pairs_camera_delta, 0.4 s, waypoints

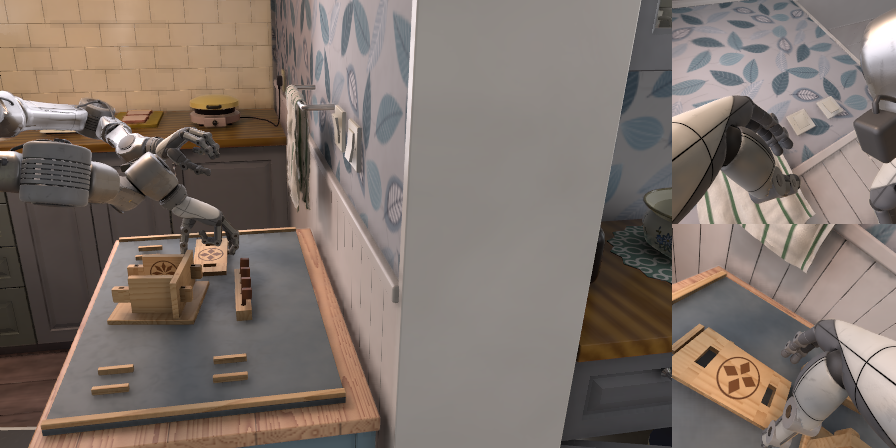R -306 59 1413, -2 89 46, 99 -5 14, 95, tips 10 -4 133, 26 106 135, 7 106 135, -11 44 71. L -307 -149 1426, 82 56 -13, -44 76 48, 34, tips 14 -26 134, 25 -76 135, 7 -75 135, -11 -44 71. Base. Camera 1467, 0 -93 -37

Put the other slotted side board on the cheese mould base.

R: position x=-1 y=+7 z=+3 rotation rx=+0.3 ry=+0.0 rz=-0.2 grip=+1 thumb thumb_x=+0 thumb_y=+0 thumb_z=+0 index index_x=+0 index_y=-1 index_z=+0 middle middle_x=+0 middle_y=-1 middle_z=+0 ring ring_x=+0 ring_y=+0 ring_z=-1 | L: position x=-1 y=+1 z=+0 grip=-1 thumb thumb_x=+0 thumb_y=-1 thumb_z=+0 middle middle_x=+0 middle_y=+1 middle_z=+0 ring ring_x=+0 ring_y=+0 ring_z=-1 | base forward=+0 left=+0 turn_left=+0.0
